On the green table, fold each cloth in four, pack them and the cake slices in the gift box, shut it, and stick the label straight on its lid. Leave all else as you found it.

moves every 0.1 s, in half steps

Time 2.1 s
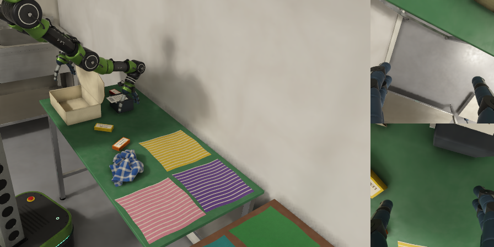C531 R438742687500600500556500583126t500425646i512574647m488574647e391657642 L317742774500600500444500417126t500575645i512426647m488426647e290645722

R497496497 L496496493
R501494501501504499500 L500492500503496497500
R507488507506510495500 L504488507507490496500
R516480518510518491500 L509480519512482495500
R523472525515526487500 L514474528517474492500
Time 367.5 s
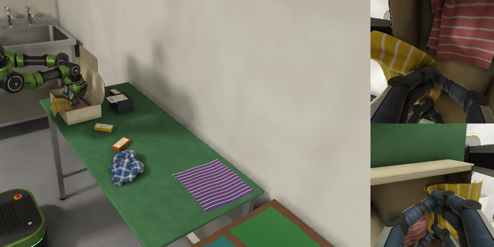C531 R363744680474596495422476442000t500497644i512506645m488504647e314673601 L351743695488597477578524558000t500512643i512499645m488500646e261672675

R532532523509500489500 L530532524508500490500
R530532521509500486500 L529534523509500486500
R529534520511500485500 L529534523511500485500
R527534521512500484500 L529534523512500484500
R529534523514500482500 L529532523514500482500
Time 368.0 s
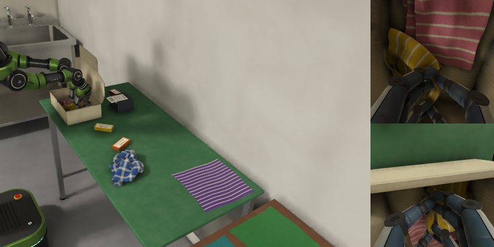C531 R370751685483599502420488441000t500497644i512506645m488504647e316672605 L358751700497599484580512559000t500512643i512499645m488500646e265671676

R529532523515500478500 L529534523516500480500
R530532521517500477500 L529532523517500477500
R525528518515500478500 L525526518515498478500
R518520514512500484500 L518518514512500484500
R510512508509500489500 L510510508509500489500
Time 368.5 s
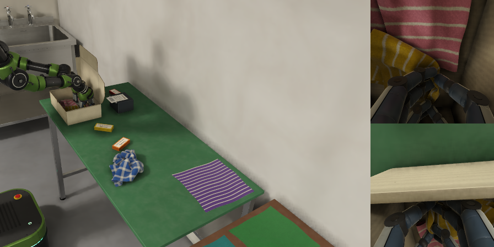C531 R376757690497599512420505440000t500497644i512506645m488504647e317671606 L364757705510599494580495560000t500512643i512499645m488500646e266670676

L504504504
hold
hold
hold
R494488497 L494488500
R490474495499500501500 L490476498499500501500
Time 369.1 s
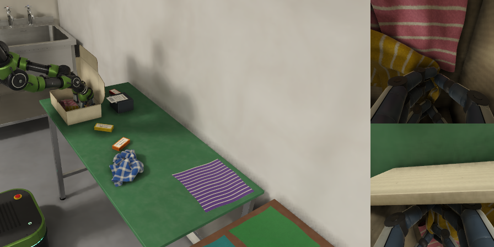C531 R376757690499599514420507440000t500497644i512506645m488504647e316672605 L364757705512599496580493559000t500512643i512499645m488500646e266670676

R483458494497500503500 L485458495
R479444492497500503500 L478446493497500503500
R475438490497500503500 L475438490497500503500
R474436489497500503500 L472436490496500504500
R474436489497500503500 L474436489
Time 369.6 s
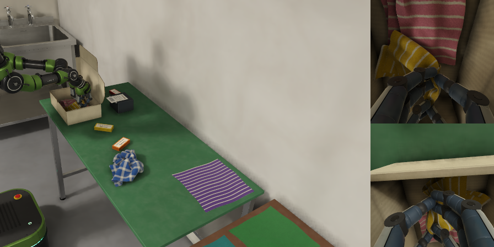C531 R372746688497599512420505440000t500497644i512506645m488504647e312674601 L360747704511599494580495560000t500512643i512499645m488500646e259673674

R474436486496500504500 L474436489497500503500
R474436486 L474438486
R472436485497500503500 L472438485497500503500
R471438483497500503500 L471440483
R472436485 L472438485498500504500
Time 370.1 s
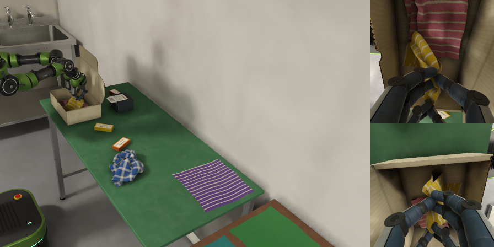C531 R367733686495599510420502441000t500497644i512506645m488504647e309675596 L355734701509599492580498560000t500512643i512499645m488500646e252675672

R474438486498500504500 L474436486500500506500
R476438489501500504500 L476434489
R478440493504500507500 L478434493504500507500
R478442496509500510500 L478434496509500510500
R477442499512500510500 L477434502514500512500
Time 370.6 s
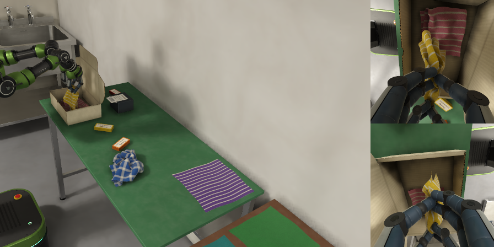C531 R361720684491599512419500441000t500497644i512506645m488504647e307676593 L350720699505600494580500560000t500512643i512499645m488500646e250676671

R477444502515500511500 L477434505515500511500
R477446505516498512500 L477434505516500512500
R478454509518498514500 L480434505518500514500
R483468508520500516500 L487444504520500516500
R488482505522500518500m500477487 L493454501525498518500
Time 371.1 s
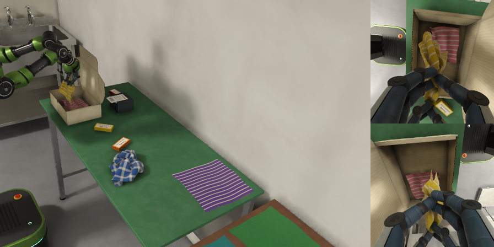C531 R357710686482595524420500440000t500497644i512506645m488504647e306676591 L346707701496600506580500560000t500512643i512499645m488500646e252675671

R493494504526500520500 L497466497526498520500
R496498501526500520500 L499474496527500521500
R496500501529500520500 L500480494527500521500
R496500501529500520500 L500482497527500521500
R494502503527500521500 L500484497527500521500
